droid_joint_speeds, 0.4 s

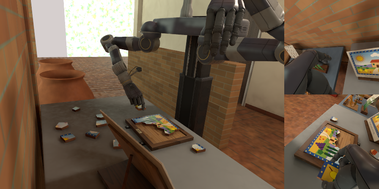R joints 64 83 -126 126 97 -38 -29, 214 -96 73, -31 3 -95, 15 99 -1, 30, tips 15 15 124, 16 77 125, 6 45 63, -10 41 57, -22 41 52. L joints 81 103 -43 98 81 -109 44, 402 410 443, 0 0 -100, -87 -50 0, 96, tips 15 12 123, 21 -106 124, 4 -106 125, -13 -107 122, -28 -104 102. Torso joints 583. Base. Camera 829 689 475, -59 -74 -32, -79 61 6

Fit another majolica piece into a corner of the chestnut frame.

[-1.25, -0.48, 0.34, -0.21, -1.19, -0.08, 1.72, 0.84, 0.000, 0.000, 0.000, 0.000, 0.000, 0.000, 0.000, 0.000, 0.000, 0.000, 0.000, 0.000, 0.000, 0.000, 0.000, 0.00, 0.00, 0.01, 0.00, 0.00, 0.00, 0.00, 0.00, 0.000, 0.000, 0.000, 0.000, 0.000, 0.000, 0.000, 0.000, 0.000, 0.000, 0.000, 0.000, 0.000, 0.000, 0.000, 0.000, 0.000, 0.000, 0.000]
